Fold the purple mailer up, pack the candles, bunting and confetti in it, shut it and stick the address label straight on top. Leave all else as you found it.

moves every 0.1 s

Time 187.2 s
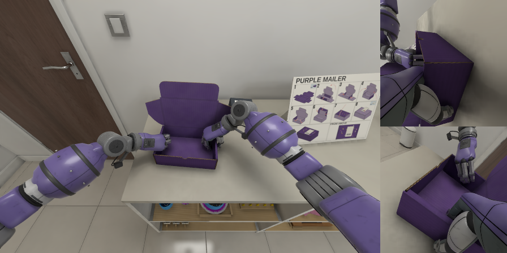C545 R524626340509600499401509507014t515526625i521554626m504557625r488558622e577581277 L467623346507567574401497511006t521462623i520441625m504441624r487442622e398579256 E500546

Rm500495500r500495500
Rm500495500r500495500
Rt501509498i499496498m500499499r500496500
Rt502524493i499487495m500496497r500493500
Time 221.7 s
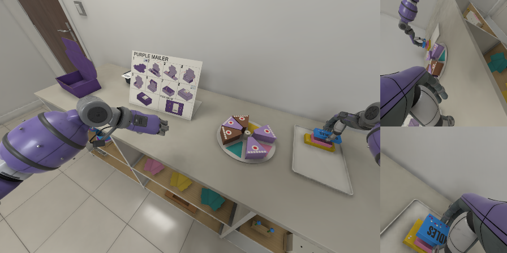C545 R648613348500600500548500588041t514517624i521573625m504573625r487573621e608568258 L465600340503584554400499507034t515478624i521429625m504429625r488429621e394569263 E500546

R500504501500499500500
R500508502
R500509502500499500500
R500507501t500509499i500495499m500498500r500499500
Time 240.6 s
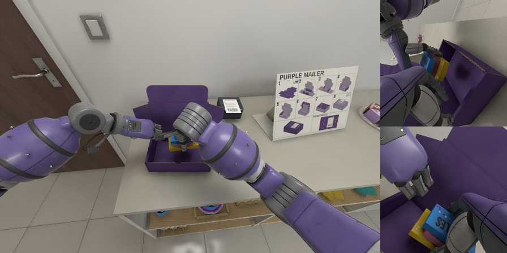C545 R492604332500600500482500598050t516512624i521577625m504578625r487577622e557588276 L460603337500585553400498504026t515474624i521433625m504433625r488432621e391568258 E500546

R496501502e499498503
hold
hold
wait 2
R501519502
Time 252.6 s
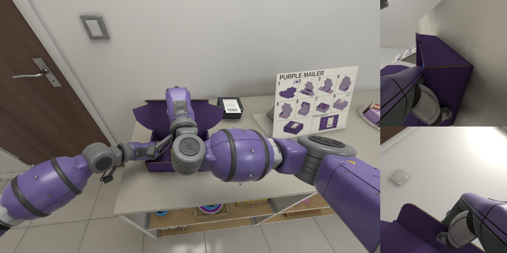C545 R486566344488553584492415552000t515539624i520552626m506551626r487550622e570568290 L460623336500567574400497502004t515465624i520446625m504446625r488447621e391576246 E500546

Rt500499500i500502500m501502500r500502499 Lt501482493i501510496m500503498r500506496
Rt500499499i500503499m501502499r500503500 Lt501483494i501509496
Rt500498499m501503499r500503500 Lt501484495i499508497m500502499r501506497
R500500500499500500500t500492500i500510499m500509500r500508499 Lt501485495i499508497r501505497
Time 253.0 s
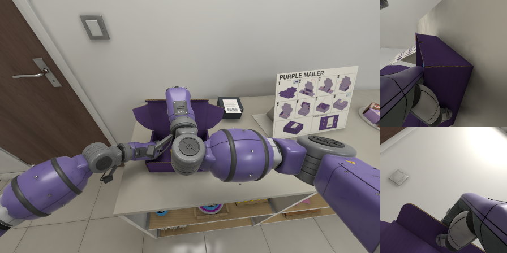C545 R486566344488552584492415552003t515536624i520555625m507554625r486553622e570568290 L460623336500567574400497502004t515465624i521446625m504446625r487447621e391576246 E500546

Rt500487500i500514500m499511500r500513500 Lt501486495
Rt500491500m499511500r501511500 Li500507497
Rm499508500r501510501 Lt500487496r501504498
Rt500499500m498504500
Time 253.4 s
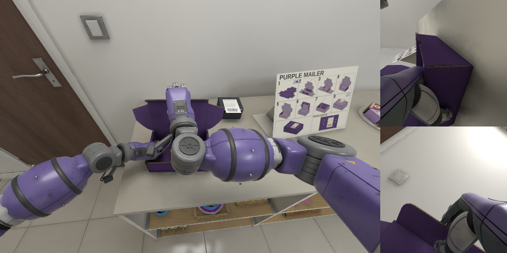C545 R486566344488553584492415553027t515526624i520568625m506566625r487566622e570568290 L460623336500567574400497502005t516465624i521446625m504446625r488447620e391576246 E500546

Ri501500500m498502500
R500499498t500500501 Lt500493498i500504499m500501500r500502499
R501496493 Lt500500499i500500501m500501500r499500500
R502492487 L500491503496500500500t500501500i500499500m500499500r500499500
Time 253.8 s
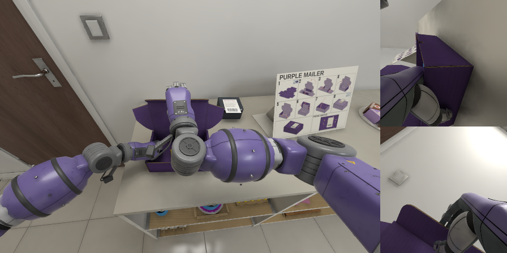C545 R486565343488553584492415553028t515525624i521568625m504568625r488569622e570568290 L460623336500567574400497502006t515466624i521445626m504445626r487446621e391576246 E500546

R504489484 L500473507489500500500t500501500i500498500m500498500r500498500
R508489484498499502500t500497500i500503500m500503500r500503500 L499461506485499499500t500501500i500498499m500497500r500498500
R515490486495498503500 L498459500485497497500t500502500i500497500m500497500r500498500
R520491489493497504500e522492495 L496464497486494494500t500504500i500494500m500494500r500495500
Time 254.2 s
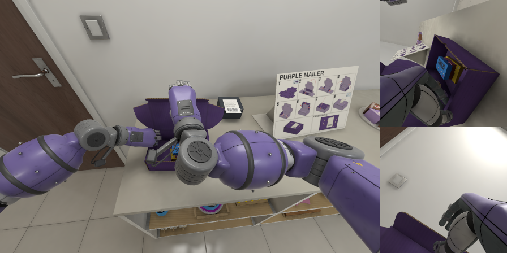C545 R490560336485556582493417556032t515524625i521570625m504570625r488571622e574567288 L459609337500580560400500500011t515468624i521443625m504443625r487444621e390570254 E500546

R522493494492497505500e526490493 L494476496489491491500t500509500i500488500m500488500r500487500
R521495497492497505500e527491491 L492485498491489489500t500509500i500488500m500488500r500487500
R521497498492497505500e528491489 L491489499492489489500t500506500i500491500m500491500r500489501
R522497499491497506500 L491490499493489489500
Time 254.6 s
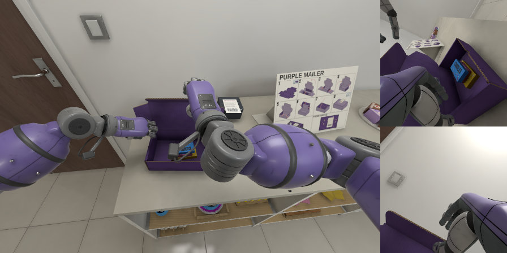C545 R499558333477564573497424565034t515522625i521571625m504571625r488572622e586563285 L456601336505588547402514484032t515477624i521430625m504430625r487431621e387567252 E500546

R523496499491497506500 L491491498493488488500
R523496499492496505500 L491492498493488489500
R522496499492496505500 L491492499493488489500
R522497499491497506500 L491491499493488488500
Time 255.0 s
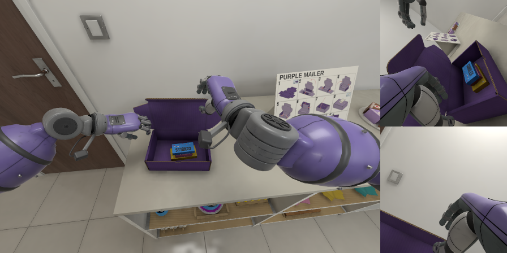C545 R509557333467571563499433574034t515522625i521571625m504571625r488572622e599558277 L453597335513591539411528465034t515478624i521429625m504429625r487429622e384564248 E500546

R522497498491497506500e527481479 L492492499493489489500
R522497499492496505500 L491492499494489489500
R521497500492497505500 L492492499493488489500
R520499501492498506500 L492492500492488489500
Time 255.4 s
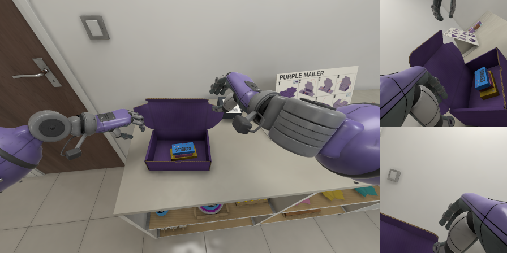C545 R518556332458575551500444583034t515522625i521571625m504571625r488572622e610550267 L449593334522592532424537446034t515478624i521429625m504429625r487429622e382562244 E500546

R518501503492498506500 L492492502493489489500
R516502504492498507500 L493493503492489489500
R515503505492499507500 L493492504492490489500
R514505506493500507500 L494492505492490489500
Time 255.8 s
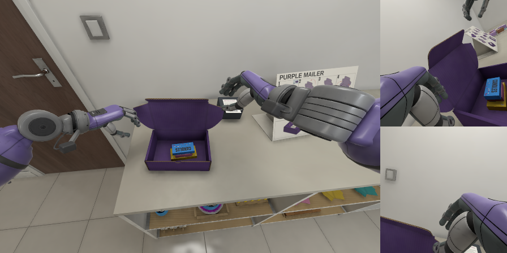C545 R525557333449576541503454589034t515522625i521571625m504571625r488572622e616546259 L446590335533591526442541430034t515478624i521429625m504429625r487429622e380560242 E500546

R512506507493500507500 L494492505491490489500
R511507507492500508500 L494491507491490489500
R510508508493501508500 L495492508491490489500
R510508508493501507500 L497492508491490489500
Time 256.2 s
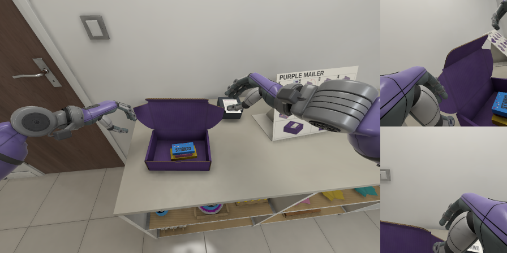C545 R530560336440573533508465593034t515522625i521571625m504571625r488572622e618544255 L444586338545587520460539417034t515478624i521429625m504429625r487429622e380559242 E500546

R510508508493501507500 L497491509491490488500
R510508508493501508500 L496492510491491488500
R510509508493501508500 L496492510490491489500
R510508507493501507500 L496492509490491489500
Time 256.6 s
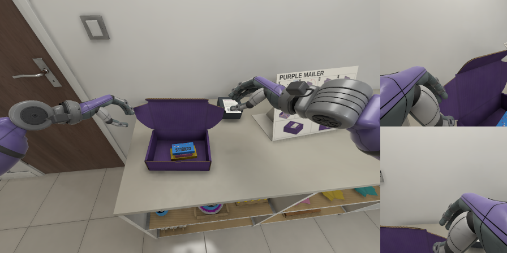C545 R534563339432569526513477596034t515522625i521571625m504571625r488572622e619544253 L443582342558580515479532407034t515478624i521429625m504429625r487429622e381560244 E500546

R510508507492501507500 L496492509491490488500
R509508508493500507500 L497492509491490489500
R509508509493500508500 L497492509491491489500
R508509510493501508500 L497493509491491489500
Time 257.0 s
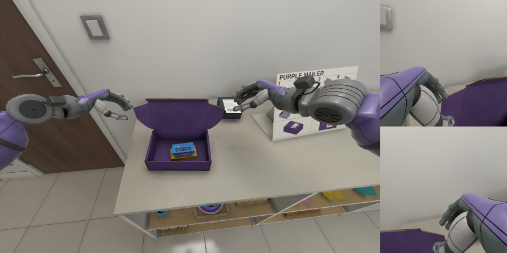C545 R538567342425563518516490598034t515522625i521571625m504571625r488572622e620543252 L442578346569571513498519402034t515478624i521429625m504429625r487429622e382561247 E500546

R506511512493501507500 L496492509490491489500
R501513515494501506500 L496493509490491489500
R492513519497500504500e491507518 L497493509491490489500
R490511516499500501500 L498495506493493491500
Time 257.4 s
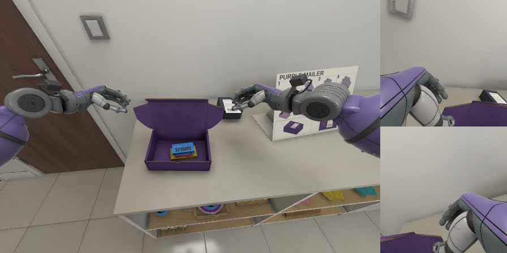C545 R537572349419557514517500599034t515522625i521571625m504571625r488572622e617546257 L441574350579560514515503401034t515478624i521429625m504429625r487429622e383561249 E500546

R495504508 L499497503497497496500
hold
L500500499
hold
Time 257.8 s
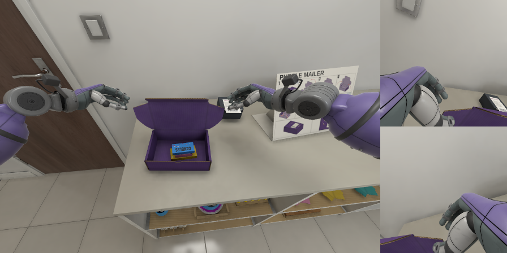C545 R536573351419557514517500599034t515522625i521571625m504571625r488572622e616546259 L441573350581557514518500402034t515478624i521429625m504429625r487429622e383561249 E500546

hold
R485511503 L515511504
R471521505500501500500 L530520507500501500500
R471522505 L530521508
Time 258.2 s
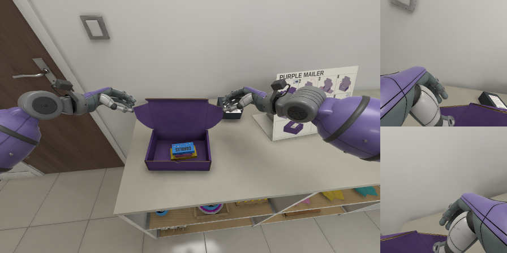C545 R530577352419557514517500598034t515522625i521571625m504571625r488572622e613551263 L447577352581557514517500401034t515478624i521429625m504429625r487428622e386564252 E500546

R479515504500501500500 L522515506
R489507501 L511507502
L504502500
R500500500
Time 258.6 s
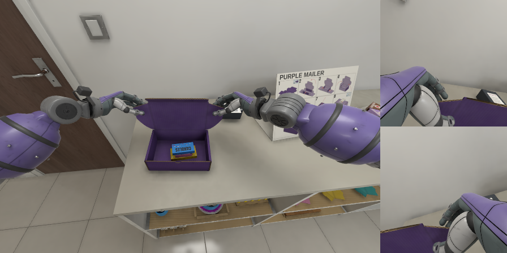C545 R524581353420557515518500598034t515522625i521571625m504571625r488572622e609555266 L453581353581557514517500401034t515478624i521429625m504429625r487428622e389568255 E500546

Rt500504500i500498500m500497500r500496500 Lt500497500i500502500m500503500r500503500
Rt500506500i500496500m500495500r500494500 Lt500495500i500505500m500505500r500506500
Rt500506500i500496500m500495500 Lm500505500
Rt500506500i500496500m500495500r500494500 Lt500496500i500505500m500505500r500506500
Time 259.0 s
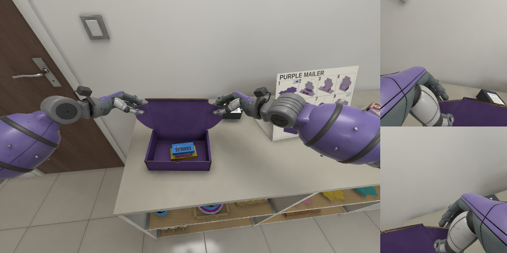C545 R524581353420557515518500598024t515528625i521567625m504566625r488566622e609555266 L453581353581557514517500401025t515474624i521433625m504433625r487434622e389568255 E500546

Rt500505500i500496500m500495500r500494500 Lt500496500i500505500m500505500r500506500
Rt500504500i500496500m500495500r500494500 Li500505500m500505500r500506500
Rt500505500i500496500m500495500r500494500 Lt499496500i500505500m500506500r500506500
Rt500505500i500496500m500495500r500494500 Lt499496500i500505500m500506500r500506500
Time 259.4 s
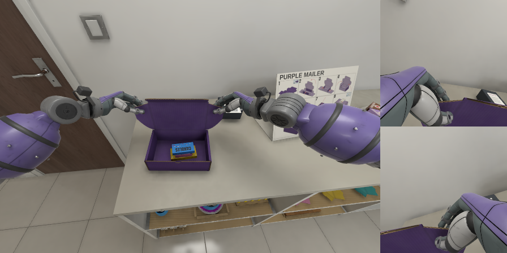C545 R524581353420557515518500598013t515534625i521563625m504560625r487559622e609555266 L453581353581557514517500401015t515469624i521439625m504440626r487441622e389568254 E500546

Rt500505500i500496500m500495500r500494499 Lt500496500i500505500m500506500r500506500
Rt500505500i500495500m500495500r500494499 Lt500496500i500505500m500506500r500506499
Rt500505500i500495500m500495500r500499499 Lt500496500i500505500m500506500r500502499
Rt500500499i500495500m500495500 Lt500496500i500505500m500505500
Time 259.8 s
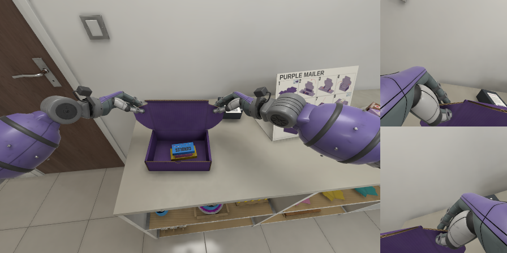C545 R524581353420557515518500598005t515537625i521558625m504555626r487555622e609555266 L453581353581557514517500401005t515466624i521444626m504446626r487446622e389568254 E500546

Ri500495500m500495500 Lt500495500i500505500
Rt500499499i500495500m500499499r500499500 Lt500498499i500502499m500502499
Rt500502500i500497500m500499499r500501500 Lt501493497i499503498m500503498
Rt501508498i499498499m500498499r501500500 Lt501488495i499505497m500505497r501502499
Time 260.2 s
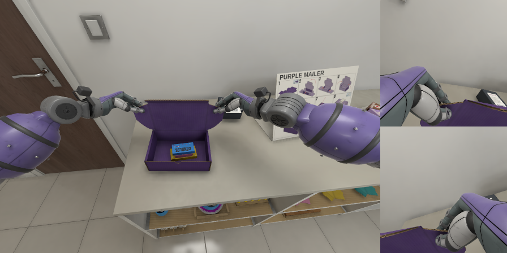C545 R524581353420557515518500598002t515536625i521552626m504553626r487556621e609555266 L453581353581557514517500401000t515464624i521449625m504448626r487445621e389568254 E500546

Rt501514496i499496497m500496498r500499500 Lt501486495i499506497
Rt501515495i499495497m501494498r500498499 Lm501505497
Rm501494497 Li500505498r500501500
Ri500494498m501493497r500498499 Lm501505497
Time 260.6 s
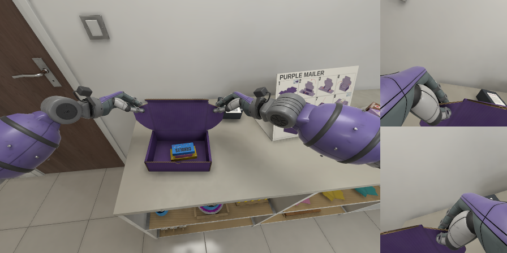C545 R524581353420558515518500598000t515539624i521552625m504553626r487555621e609555266 L453582353581557514517500401000t515462623i521449624m504448625r488446621e389568254 E500546

hold
hold
Rm500494497
hold
L499499500
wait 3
R499501491499508500500 L499501492500493500500
R499502483499516500500 L500502483500485500500
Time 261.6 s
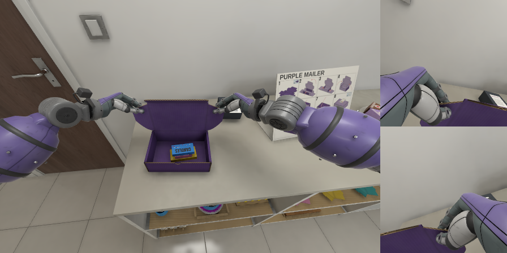C545 R524582350421558521526500597000t515539624i521552625m504553626r487555621e609557264 L453582351579557519524500403000t515462624i521449624m504448625r488445621e388568252 E500546

R498503480500519500500 L502502479500482500500
R497504482500519500500 L504503481500481500500t502488496r500503499
R496504484500519500500i499496498r501497499 L505504485500481500500
R494505485500519501500 L506504486499482499500
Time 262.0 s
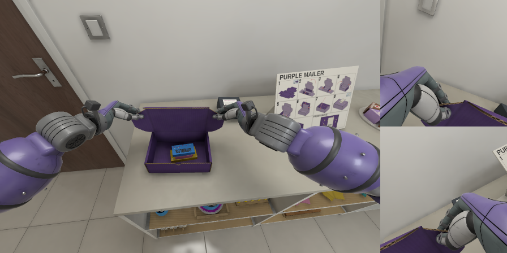C545 R523582344430557543552499585000t515539624i521551624m504554626r487557622e607567261 L454582344570558541550501413000t515462624i521450624m504447626r487444622e389574244 E500546

R491505485500519501500e479524506 L509505486500481499500
R489506485501517502500 L511505486501482498500
R486507487503512505500 L514506488503488494500e523527489
R483508488506507508500 L517507489506494491500e520523484
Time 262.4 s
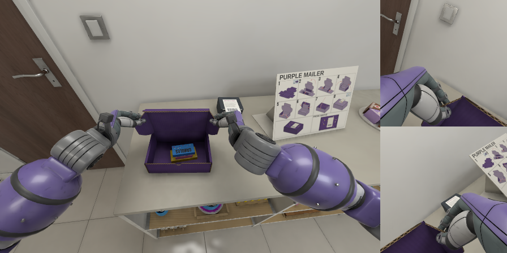C545 R520584339439551560570499571000t516540624i521554625m504553625r488554621e598577262 L457584339562551559568501427000t516461623i521447625m504448625r487447621e399587240 E500546

R481509490506503508500 L520508490506498492500t501490497e520521483
R481510491505500506500 L521509491505499494500e520518484
R482513490503498505500 L519512490503501495500t499488496m500506498e517514483
R483516487502497505500 L518516488502503495500e513511480
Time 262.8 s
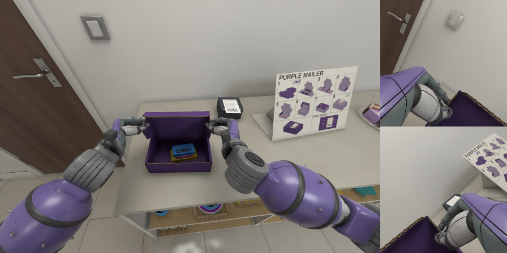C545 R517586335439541568574498568006t518539624i520560627m503558627r488554621e594584258 L460586335562542566572502431006t518462624i521441627m504443627r488448621e405594231 E500546

R485518486501497504500 L515518488502504495500e508508480
R487518486501496504500 L513519488e506505480
R490517487 L511518489500504497500e504502483
R492517488 L509518490t499489496i499515495e502500485
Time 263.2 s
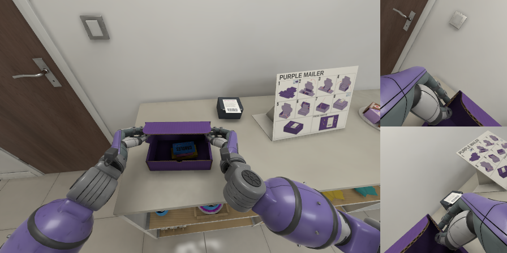C545 R516592329438537569574499567009t517538624i521564627m503560628r488554621e594587252 L461592329564537568572502431008t516463624i522439627m503441628r488448621e408596221 E500546

R492518489 L507519491498504499500e500499487
R493518490498495500500 L506520491497504500500t501486495i498516495m501512495
R494518491496496499500 L505519493496504501500
R496519492495496498500 L504520493495503502500
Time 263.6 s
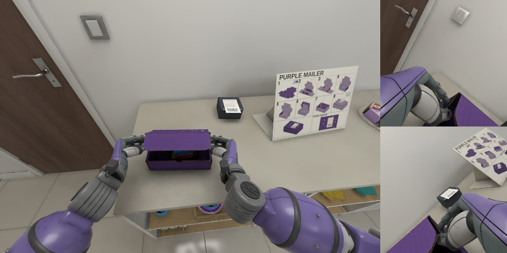C545 R516598326438539568574499568009t516537625i521563627m503559628r488554621e595588247 L460597326564539566572501430009t516465624i521440627m503443628r488448621e408595215 E500546

R499518493495496497500t501515494m501489495 L501518495495503503500i499514495m501509496
R501515495495497497500 L498516497495503503500
R500510497 L498511498m501506498
R499505499498498499500i500489496m500493497 L500506499498502501500
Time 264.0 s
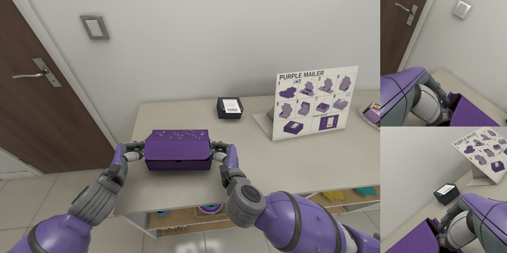C545 R517603323439545565573500569006t518536625i521559626m504555626r488554621e596588245 L459603324563544564571501430007t518467625i521443626m504447626r488448621e407594213 E500546

hold
Lt497483494i500510497m500503499
Rt499513496i499492498m500497499 Lt497487496i500508498m500502499
Rt499504499i499497499m500499500 Lt499496499i500503499m500501500
Rt500499500i499500500m500501500r500501500 L501502501t500501500i499500500m500499500r500499500
Rt500498500i500501500m500501500r500502500 Lt500501500i500499500m500498500r500498500
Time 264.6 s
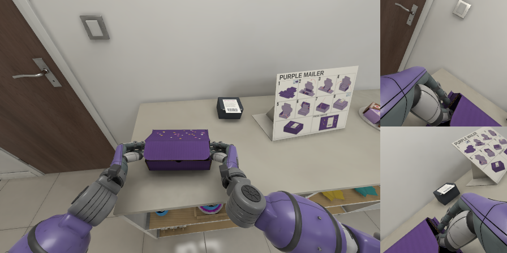C545 R517604323439545564572500569007t518535625i521559626m503555626r488554621e596588246 L459603324563545563571500429008t519468625i521443626m504447626r488448621e407594213 E500546

R499501500t500498500i500502500m500502500r500503500 Lt500502500i500498500m500497500r500497500
Rt500498500i500502500m500503500r500503500 Lt500502500i500497500m500497500r500497500
Rt499495500i500505500m501508500r500507500 Lt499505499i500493499m500493499r500492500
Rt498493500i500507499m501510500r500510501 Lt498507499i500490498m500489499r500490501
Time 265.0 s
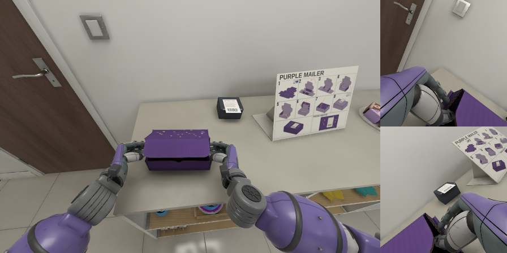C545 R517604323438545564572500570014t518532625i521563627m503559626r488558621e597588245 L460604324564545563570500429015t519471625i521439626m504443626r488443621e407594213 E500546

Rt498495499i500506498m501508499 Lt497504499i500491498r500490501
Rt498498499i500504498 Lt497500500i500497500
Ri500500499
Rt499500500i500498500 Li500503501
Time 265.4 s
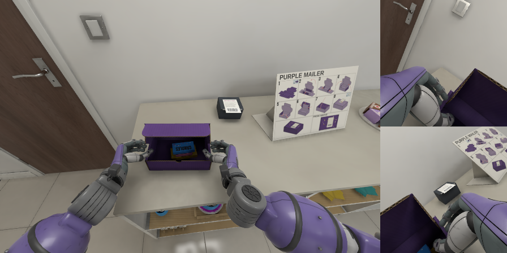C545 R517604323438545564572500570025t516528624i521569625m504566625r488566622e597588245 L460604324564545562570500429026t515474624i521432625m504434625r488434622e407594213 E500546

R502499499i500498501 L498500499i500502500
R509497493e511491497 L491497493
R517493488500499499500t499496500i500503500m500504500r499505500 L483494489500501500500t500496500i500503500m500503500r500503500
R522486490500497496500t499490500i500509500m500510500r499511500 L474490494501504502500t500494500i500505500m500505500r500505500
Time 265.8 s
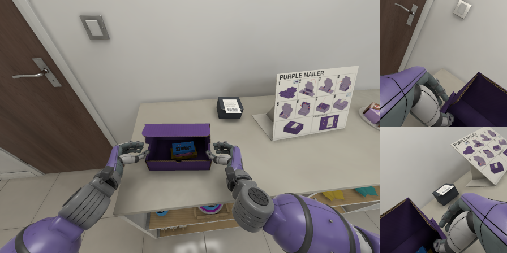C545 R520603321438546564571500570025t516527624i521567625m504567625r488566622e601584244 L457603322564545562570500428024t515473625i521434625m504433625r487434622e403590210 E500546

R523480495499494492500t500485500i500514500m500515500r500512500 L469486504502508504500i500505500r500505500e458461505
R514476503499492488500i500512500r500512500 L474485516503512505500t500495500i500506500m500505500r500505500e456456520
R505477507499491486500t500492500 L481486523503513505500t500495500i500506500m500505500r500505500
R501486506499494491500 L489490516502509504500t500495500i500506500m500505500r500505500
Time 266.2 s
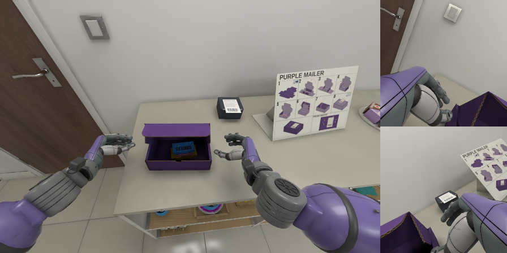C545 R527593320440557556562490578054t515513624i521581625m504582625r487581622e610572246 L445596326570547553557508418010t515466625i521441626m504440625r487440622e386573217 E500546

L496496506t500495500i500506500m500505500r500505500
Lt500495500i500506500m500505500r500505500
Lt500495500i500505500m500505500r500505500
R500500500 Lt500497500i500502500m500501500r500504500
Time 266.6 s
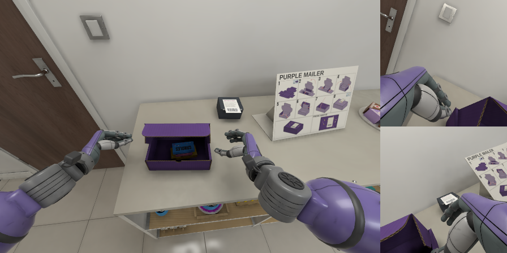C545 R527592321440559555560488579056t515511624i521582625m504582625r487582622e610571247 L444595328571548551554509416000t515460625i521447626m504446625r487446622e384570219 E500546

L500500500t500494498i500505498m500502499
Lt501489496i499508497m501504499
Lt501489496
R500501501 Lt501495498i500501499m500501500
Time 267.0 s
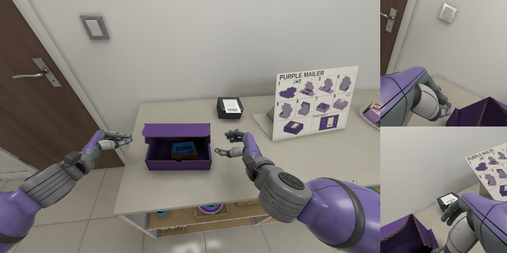C545 R527592321440558555560488579056t515511624i521582625m504582625r487582622e610571247 L444595328571548551554509416000t514459624i521451625m504450625r487449622e384570219 E500546

Lt501495499
R500500500 Lt501496499
Li500500499
R500494502499498496500 L499498506501503502500i500499500
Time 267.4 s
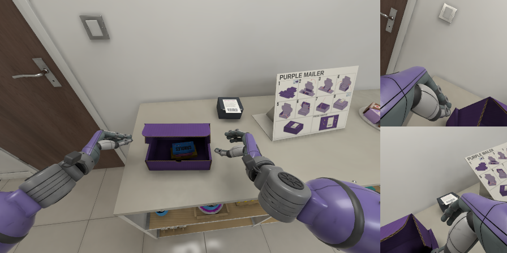C545 R527592321440559554560488579056t515511624i521582625m504582625r487582622e610571247 L444595328571548551554509416000t514460625i521451625m504449625r487449622e384570219 E500546

R501484507499494490500 L497495517503510504500
R501484509499493490500 L497494525504515506500
R500492505499496495500 L499496526504516507500
L499497519503512506500t501496498
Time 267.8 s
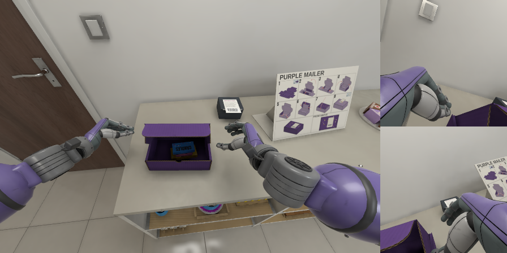C545 R528587323443566549552483583056t515511624i521582625m504582625r487583622e612567251 L444593337576552539534518408000t514460625i521451625m504449625r487449622e379561231 E500546

L499498509
hold
Lt501495499m500501500
Lt501495499
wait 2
Li501499500
L501500500t501496498
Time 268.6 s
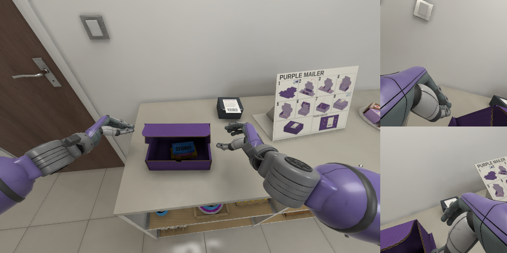C545 R528587323443566549553483583056t515511624i521582625m504582625r487583622e612567251 L444593339576553537532519407000t514460624i521451625m504450625r487449622e378558235 E500546

hold
hold
Lt500495499i500499500
R500499501500500499500 L500501501501501500500
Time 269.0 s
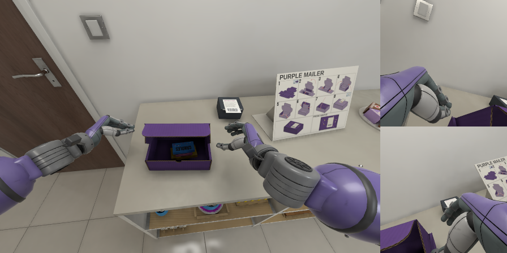C545 R528587323443566549552483583056t515511624i521582625m504582625r487583622e612567251 L444593339576553537532519407000t514460624i522451625m504450625r487449622e379558235 E500546

R500494505500497495500 L502501507502505502500
R500488509500495492500 L505501513502509504500
R501485511499494491500e502485513 L504500516502511505500t501496499
R501485511499494491500e502484513 L502501516503510505500t501497499i500498500
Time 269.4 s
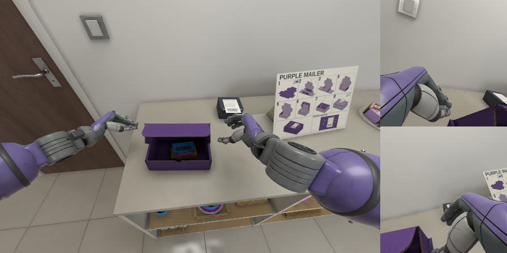C545 R528582327448573545544478587056t515511624i521582625m504582625r487583622e612563255 L446594344577556529518524405000t514460624i522451625m504450625r487449622e378553243 E500546

R500486510499494492500 L502501515503509504500
R500487509499494492500 L503501513502510504500
R500483511499493490500 L504501517503512506500
R499480513499492487500 L505501521504514507500
